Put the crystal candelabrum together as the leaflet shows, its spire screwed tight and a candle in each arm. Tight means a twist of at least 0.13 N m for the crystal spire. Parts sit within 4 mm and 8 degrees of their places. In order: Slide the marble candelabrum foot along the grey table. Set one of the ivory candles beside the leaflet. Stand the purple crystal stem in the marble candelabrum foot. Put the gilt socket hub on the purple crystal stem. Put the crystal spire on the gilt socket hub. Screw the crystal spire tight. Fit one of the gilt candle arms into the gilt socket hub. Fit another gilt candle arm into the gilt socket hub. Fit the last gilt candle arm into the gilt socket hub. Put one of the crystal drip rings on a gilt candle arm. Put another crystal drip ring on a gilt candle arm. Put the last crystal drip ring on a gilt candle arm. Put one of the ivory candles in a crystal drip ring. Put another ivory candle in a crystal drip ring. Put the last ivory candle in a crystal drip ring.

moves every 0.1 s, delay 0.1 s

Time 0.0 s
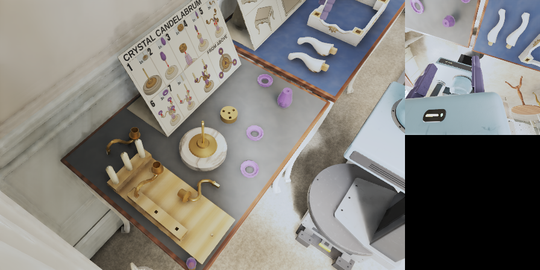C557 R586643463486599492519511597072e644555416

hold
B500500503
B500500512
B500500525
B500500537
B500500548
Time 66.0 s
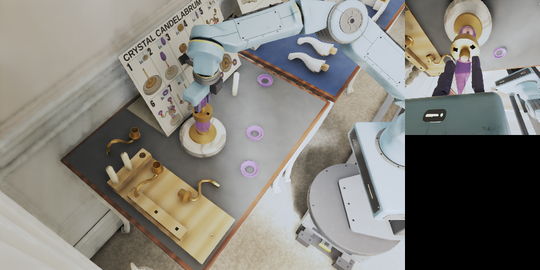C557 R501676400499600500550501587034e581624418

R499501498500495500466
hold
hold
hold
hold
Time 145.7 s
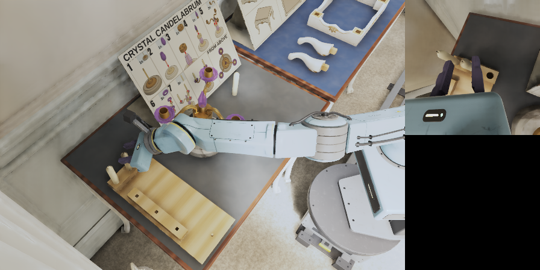C557 R444691370417554513515500599036e568655355

R493516499500500501500e495523502
R495510497e497514502
R498503498e498505502
Re499501501
hold
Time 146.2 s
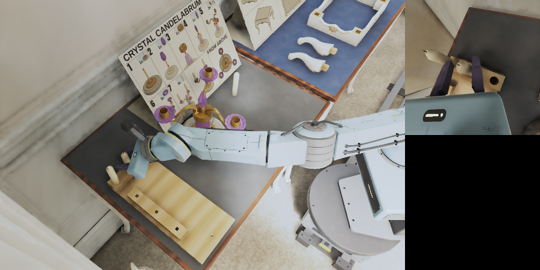C557 R441698369416553513515500599036e565665356

R500500500500500500464
hold
hold
hold
hold
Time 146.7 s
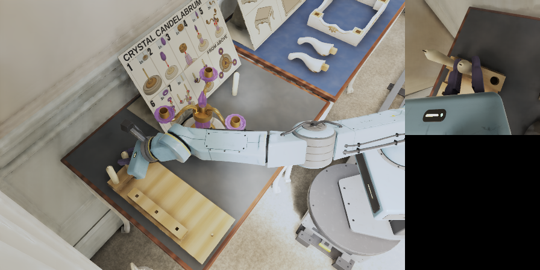C557 R441698369416553513515500599018e565665356

hold
hold
hold
R500491500
R500481500
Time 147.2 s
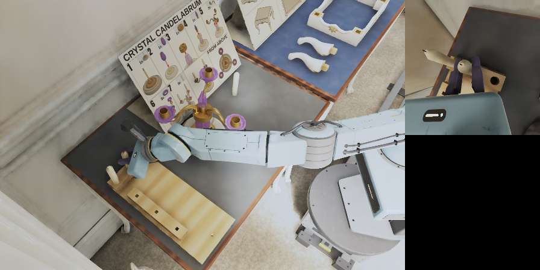C557 R441698369416553513515500599017e565665356

R501473500
R500469501
R502458502
R504450504
R510445507
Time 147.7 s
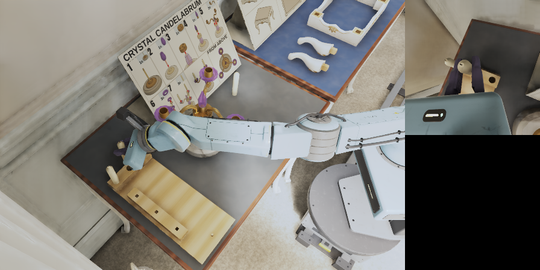C557 R442680369416553513515500599017e566655359

R516448513500498499500
R524451518500495499500
R531458524501494498500
R535465525501494498500
R535470525500493498500
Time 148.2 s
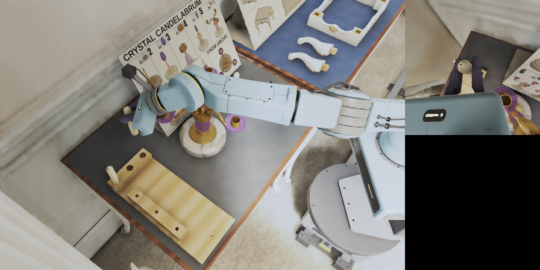C557 R454653379416554508508499600017e579626359

R532479525500494498500
R528487522500495498500
R518499512500497498500
R509507506500499499500
R502509503
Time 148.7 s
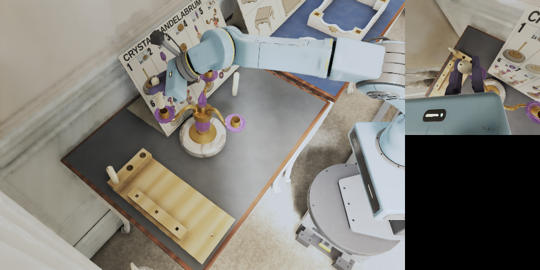C557 R469646389417556500499499600017e589611366

R500504502
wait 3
R500500500
hold
hold
R499505500501500500500
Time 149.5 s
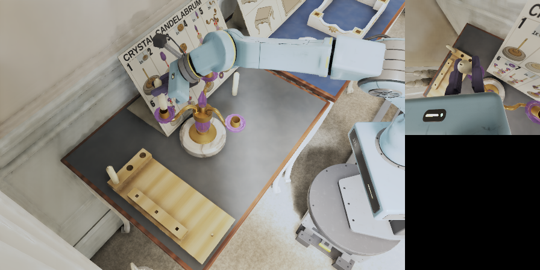C557 R469648389417556500499499600017e589611366

R498510499
R498511499
R500509500
R501509500
R500511500e499502498
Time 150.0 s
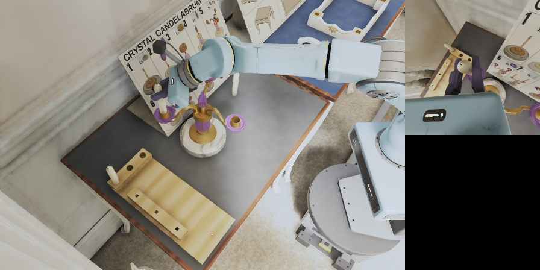C557 R468653389417556501499498600017e588612366

R500512500
R501511500
R501507500
hold
hold
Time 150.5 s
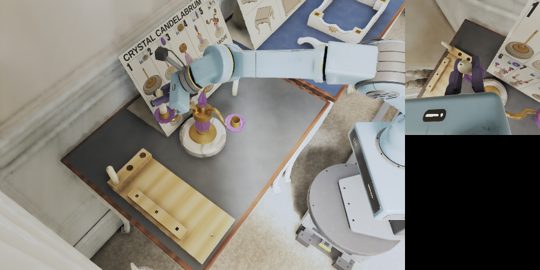C557 R468657389417556501500498600017e588612366

hold
hold
R500502500501500500514
hold
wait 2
R500500500
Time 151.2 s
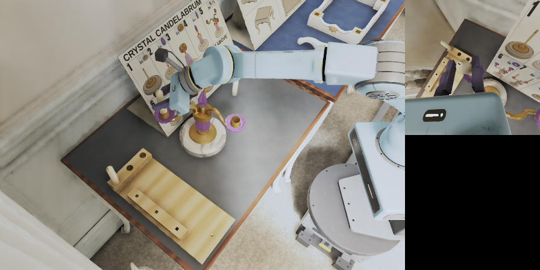C557 R468658389417556501500497600031e588612366

hold
hold
R500500502
hold
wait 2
R500491501
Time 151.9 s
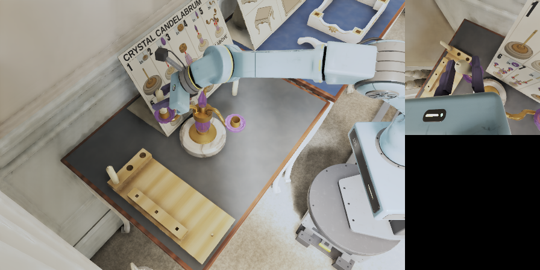C557 R468658390417556501499497600031e587612366

R499482500
R493478492500501504500
R485481483500502508505
R474489471500503513500
R466498461500504516500
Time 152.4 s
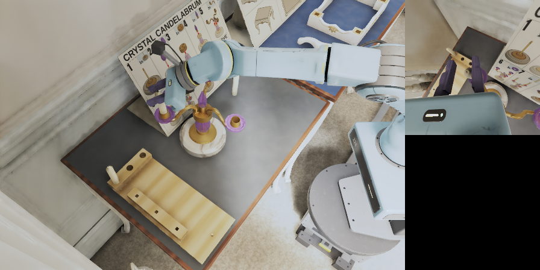C557 R464649385413549503502497600036e586615362

R462506455500505518500
R465509458500505519500
R475512470500504514500
R485512484500502509500
R489511487500501507500
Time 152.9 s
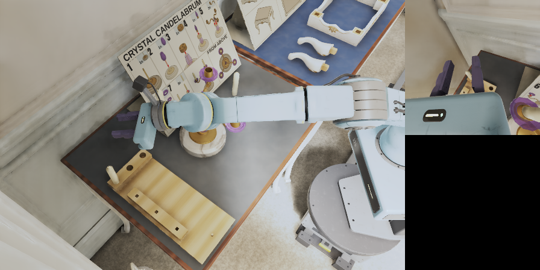C557 R448653366403524510510498600036e578629358

R489510488500501507500
R490515486500501506500
R491525490500501505500
R493540492500501503500
R495547494500500502500
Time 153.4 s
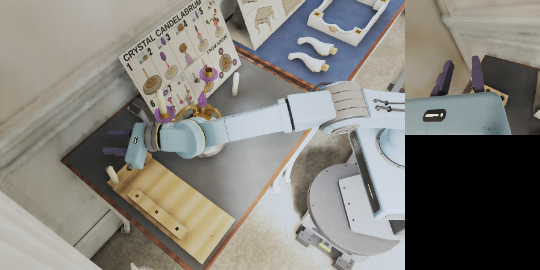C557 R442663360402513513513500599036e571640361

R498543497500500502500
R500531500
R500521500
R500511500
R500506500
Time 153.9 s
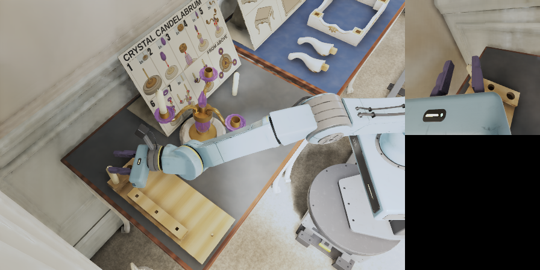C557 R441681359401510513513500599036e568647362

R500502500e498501504
R500501500
hold
hold
hold
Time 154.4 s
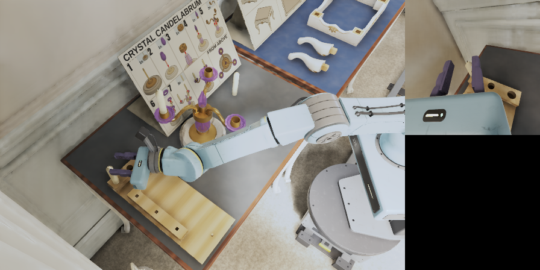C557 R441682359401511513513500599036e567648363

R494509500
R489517500
R487523500
R488519500
R490516499
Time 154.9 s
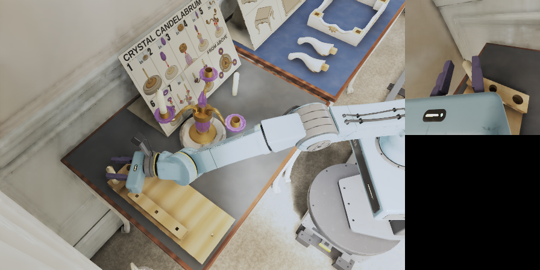C557 R437689359401511513513500599036e564657364

R494511498
R498504497
hold
hold
R500500500500500501464
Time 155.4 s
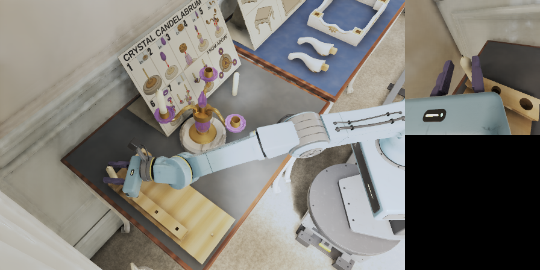C557 R434693358401511513513500599036e563667364

hold
hold
hold
hold
hold
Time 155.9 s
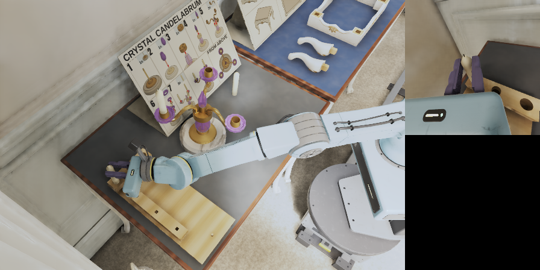C557 R434693358401510513513500599017e563667364

hold
hold
R500490500
R500480500
R500471500
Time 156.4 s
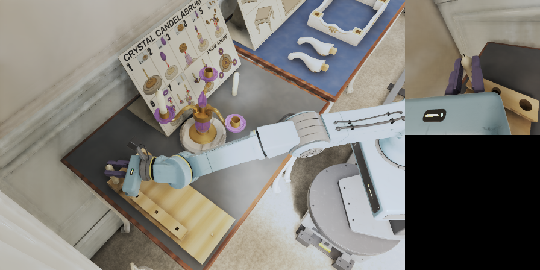C557 R434689358401510513513500599017e563664364

R500467500
R504455501
R509448502
R515455504500499500500
R520468506500497499500
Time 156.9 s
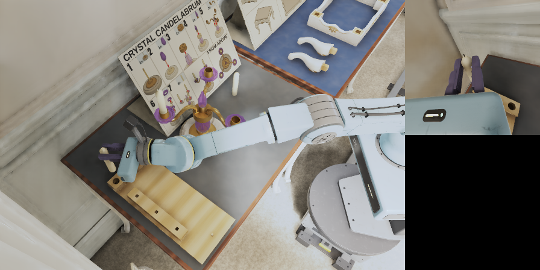C557 R438666359401509512512500599017e568645365

R522475507500496500500
R526478509500496500500
R532484510500495500500
R536487510500494500500
R542487512500492501500e528456530
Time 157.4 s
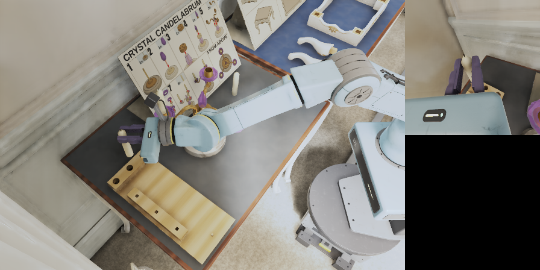C557 R454656363401509504503499600017e579620376

R549488514500491501500e532457533
R552489516500492500500e533462541
R551489516500492500500e532469547
R549489515501492501500e531475548
R546490513501492501500e530481545
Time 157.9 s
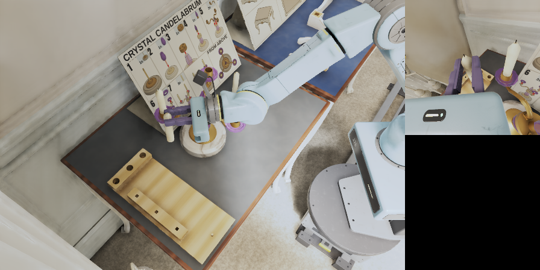C557 R482649371401508488488499599017e597600398

R544490513500493501500e530485541
R542490514500493501500e531488539
R540491513500493501500e530491537
R538492513500494500500e530493535
R536493513500494500500e530495534
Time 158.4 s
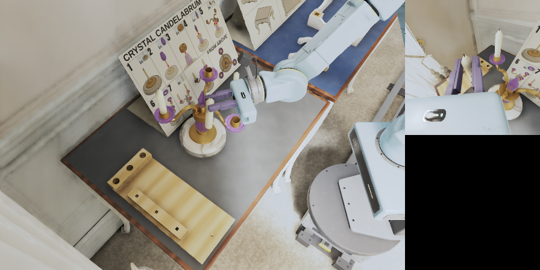C557 R505644376403507475475498597017e615594417

R536493513500493501500e530498535
R530495511500494501500e525501531
R520498508e516503523
R510501505e507505516
R503502503e501506512
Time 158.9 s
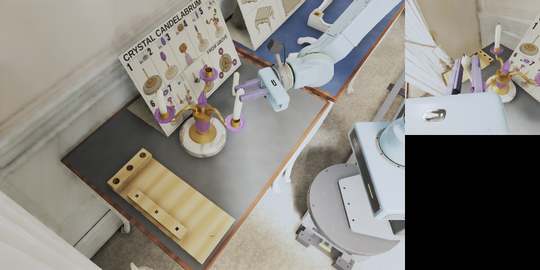C557 R519643380406507468467497595017e626594431

R500502502e498505508
hold
hold
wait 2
R500504500501500501500
R500509500502500502500e492508508
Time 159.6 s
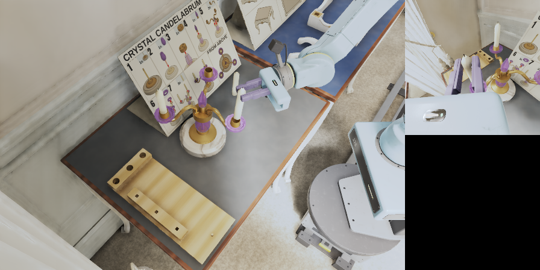C557 R519643381405506468468497595017e625595433

R499510500e491511512
R499509500e492510511
R500509500e492509510
R500510500e491511511
R499511501e491512511
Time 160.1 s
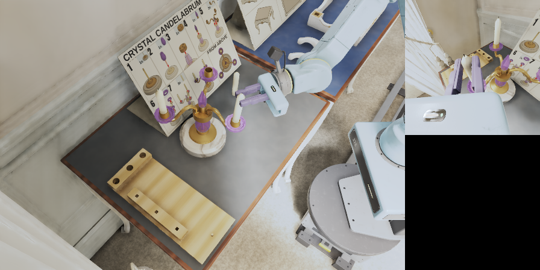C557 R519649381405505468468495595017e621601439

R499512500e491512511
R500508500e493510509
R500503500e497507507
hold
hold
